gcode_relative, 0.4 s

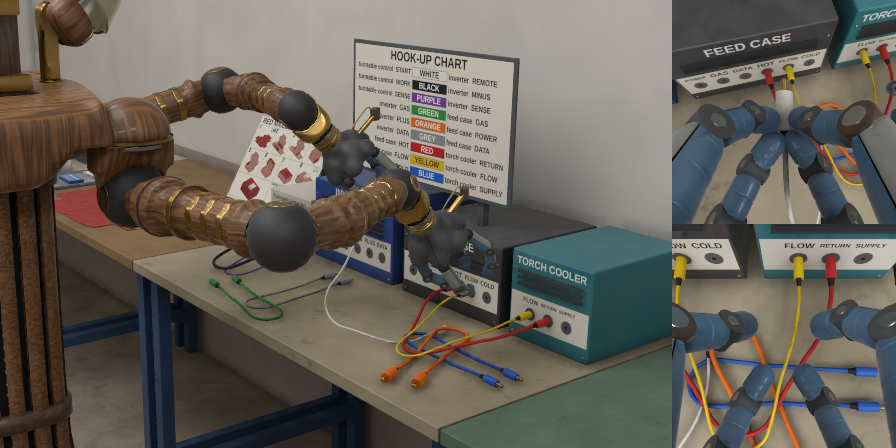R 682 -515 175, 67 1 -74, -52 -71 -48, 47, tips 0 -42 179, 42 0 179, 0 24 179, -25 0 179. L 649 -297 309, 71 -17 -68, 31 -80 52, 7, tips 0 19 180, 18 0 180, 4 -8 172, -8 5 173. Base. Camera -699 -1925 821, 58 77 -26, 80 -60 1

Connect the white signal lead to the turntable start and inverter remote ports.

T1 G91 G1 X-3.5 Y-5.8 Z8.4 A0.0 B0.0 C0.0 S47.2
T2 G91 G1 X-9.3 Y-15.5 Z74.5 A-0.5 B-3.2 C-3.8 S0.0
